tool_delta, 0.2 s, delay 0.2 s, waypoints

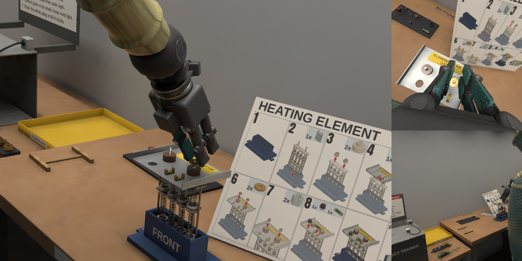R 45 420 1070, 36 83 43, 77 0 -64, 19. Camera 646, 3 34 94, 100 -9 0

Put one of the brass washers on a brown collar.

R500500500500500500492
